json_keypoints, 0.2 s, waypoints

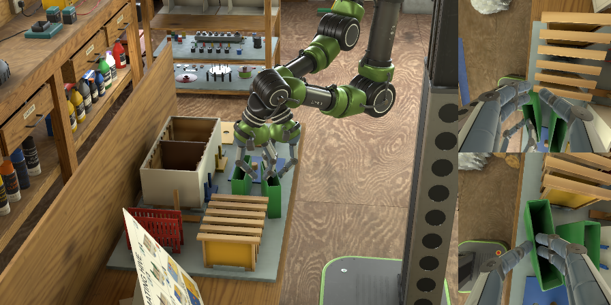R 361 332 121, 15 38 -91, 96 18 23, 4, tips 0 -11 145, 12 10 146, -12 10 146. L 388 487 208, -17 7 -98, 98 2 -17, 12, tips 0 15 145, 12 -14 146, -12 -14 146. Base. Camera 183 1911 1089, 17 -85 -49, -98 -17 -4
{"right": {"points": [343.8, 286.3, 230.7, 349.7, 330.0, 118.5, 372.7, 334.3, 123.9], "thumb": [0.0, -11.0, 145.4], "index": [11.5, 10.2, 146.3], "middle": [-11.5, 10.2, 146.4]}, "left": {"points": [408.6, 478.5, 325.5, 403.6, 486.9, 204.8, 371.9, 486.3, 210.4], "thumb": [0.0, 15.3, 145.2], "index": [11.5, -14.0, 146.0], "middle": [-11.5, -14.0, 146.1]}, "base": [0.0, 0.0, 0.000]}

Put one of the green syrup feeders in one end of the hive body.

{"right": {"points": [342.7, 286.3, 241.7, 351.0, 329.6, 129.6, 370.2, 333.0, 134.1], "thumb": [0.0, -5.3, 143.9], "index": [11.5, 6.2, 146.4], "middle": [-11.5, 6.2, 146.4]}, "left": {"points": [406.5, 477.6, 326.1, 403.5, 486.5, 205.3, 371.4, 486.0, 210.5], "thumb": [0.0, 14.5, 145.4], "index": [11.5, -13.9, 146.1], "middle": [-11.5, -13.3, 146.4]}, "base": [-0.2, 0.1, 0.000]}
